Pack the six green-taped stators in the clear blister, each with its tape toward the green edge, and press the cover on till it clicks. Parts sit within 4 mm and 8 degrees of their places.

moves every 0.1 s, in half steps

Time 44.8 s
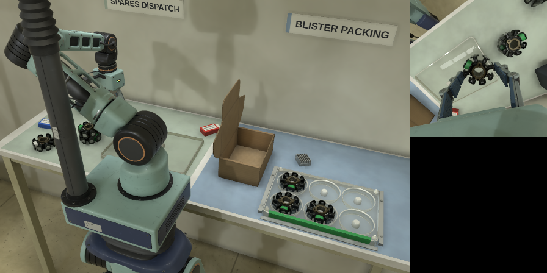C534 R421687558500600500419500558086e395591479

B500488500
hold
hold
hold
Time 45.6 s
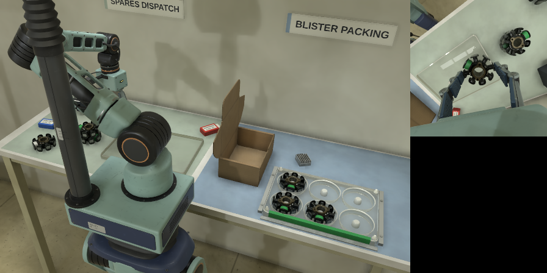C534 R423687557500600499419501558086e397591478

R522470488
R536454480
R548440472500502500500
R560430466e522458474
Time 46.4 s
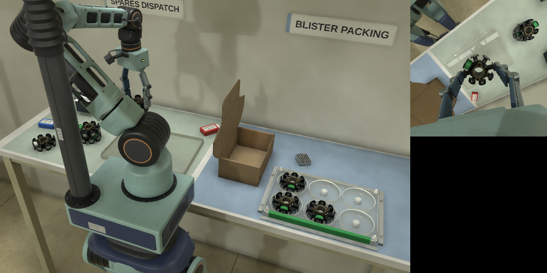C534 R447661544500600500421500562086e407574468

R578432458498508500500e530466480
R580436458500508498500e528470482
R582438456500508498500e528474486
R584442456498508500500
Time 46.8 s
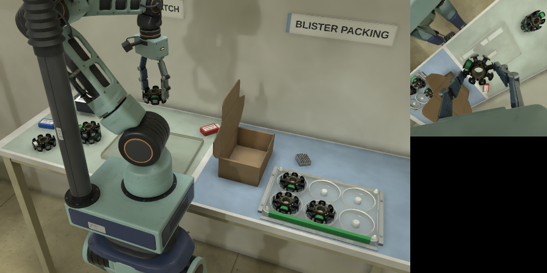C534 R465647534500600500425500566086e414567464

R586446456498510500500
R590448454498510498500
R590454454500508498500
R592460454500508498500
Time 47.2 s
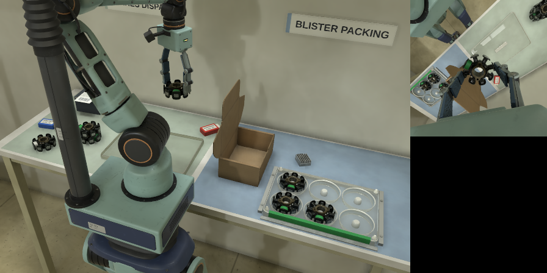C534 R484637525500600500430500571086e421562463

R596464450498508498500
R596470450498508498500
R596476452500508498500
R598482452500508498500
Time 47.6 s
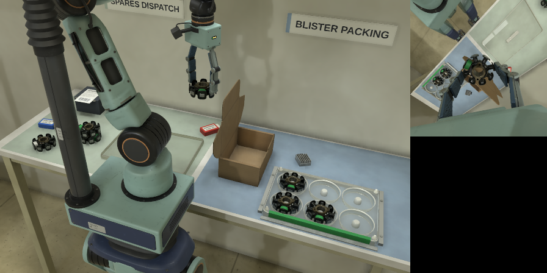C534 R503632515500600500434500575086e431557465

R598490452500508500500e558480516
R598496452500510500500e560484520
R598500452498510498500
R598508452498508498500
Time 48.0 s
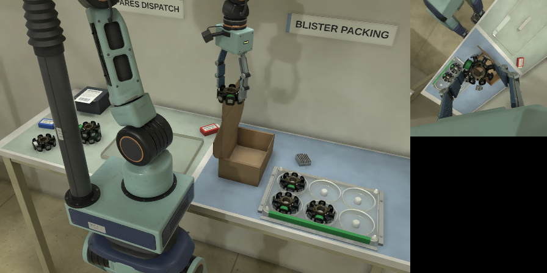C534 R527631503499600499440501580086e446553468

R600514452500508498500
R594518454502508498500
R588522456500508498500
R578522464500506498500
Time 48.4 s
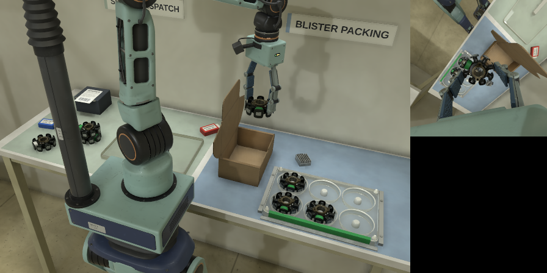C534 R547636493499600498445501583086e468548458

R570520472502506498500e616504384
R564522474e598516412
R568530472500506498500e594524434
R582538464500508498500e592532446
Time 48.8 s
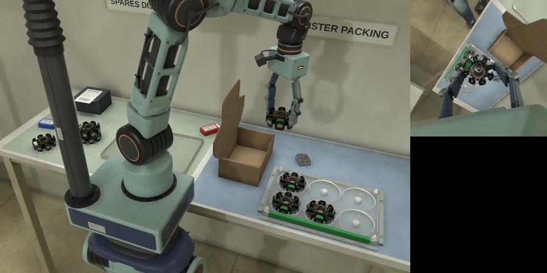C534 R562642487500600499449501586086e491551437

R588546460502508500500e588538458
R586550458502508500500e580540468
R584552460500508498500e574540474
R582554460500508498500e568542480
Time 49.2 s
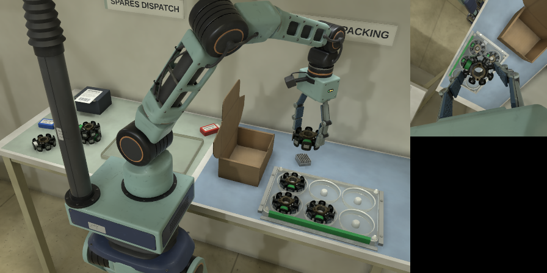C534 R581654478499600499454500589086e511560429

R582556462500508498500
R582560460500508498500
R580560460500506498500
R578562460500504498500
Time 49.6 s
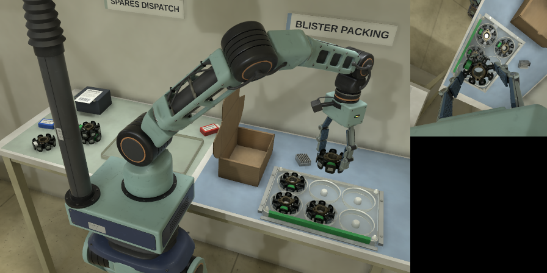C534 R599668469499600499458500591086e526572425

R576566462500504498500e560568476
R574568462
R572572462
R566574464e548580482
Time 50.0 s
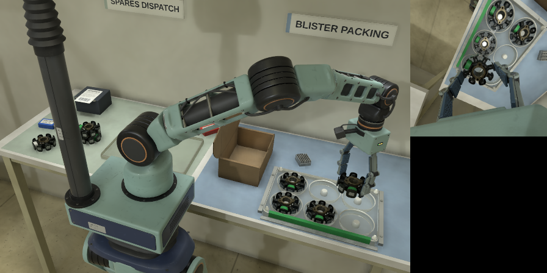C534 R615684461499600499460501592086e539587422

R554576468
R540570474
R522554484
R510540494
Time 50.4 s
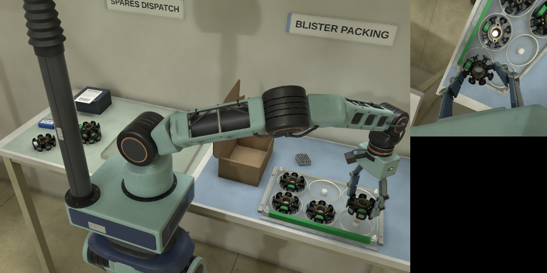C534 R622699456499600499460501592086e546602420

R504520498
hold
hold
hold
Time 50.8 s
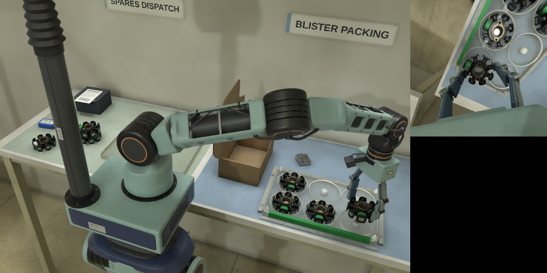C534 R622701456500600499460501592086e547603420

hold
hold
R498496500
hold
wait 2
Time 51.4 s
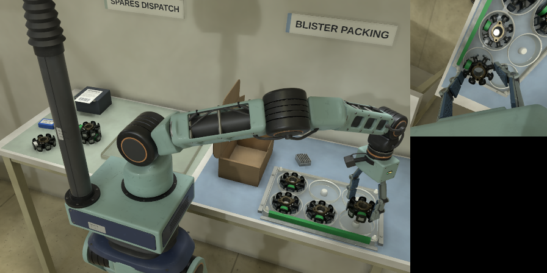C534 R622701456500600499460501592086e547603419

R494510498502502500500
R490522496
R492532496500502500500
R496532498
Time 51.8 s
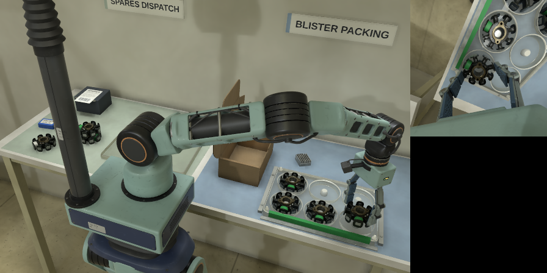C534 R621705455500600500461500592086e547604418

R498532500
R500526500
R500522500
R500520500
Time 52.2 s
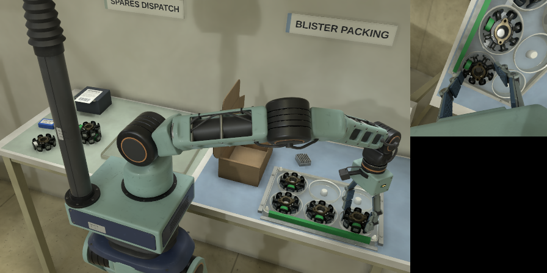C534 R621713455500600499461501592086e548607418

R500514500
hold
hold
R500500500500500500513
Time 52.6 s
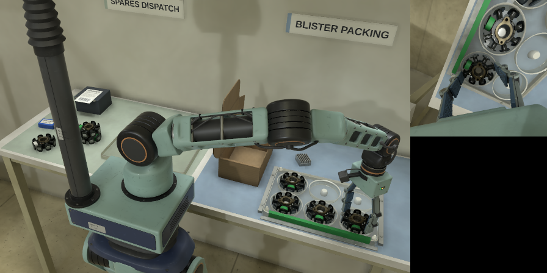C534 R621714455500600499461501592086e549608418

hold
hold
R498500500
R498498500
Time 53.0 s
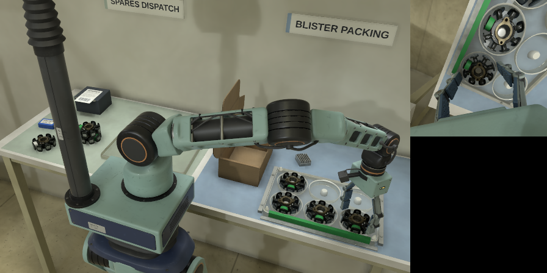C534 R620714455500600499461501592099e549608418

R492484504
R484468508
R470450516
R460444520
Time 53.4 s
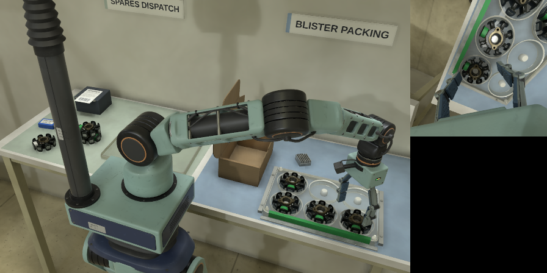C534 R616706457500600499461501592099e546602417

R472462514e480454508
Re492470522
R498498502500500502507e496480522
R476474512e482468506
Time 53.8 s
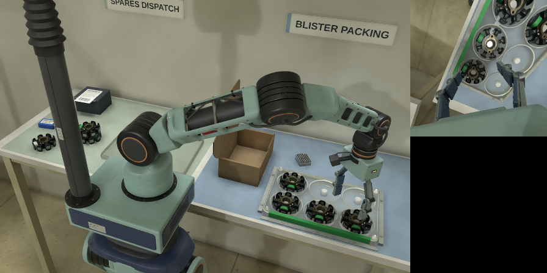C534 R613702459500600499461501592102e543595420

R446440524
R430424528500498500500
R422422528
R418428526500498502500
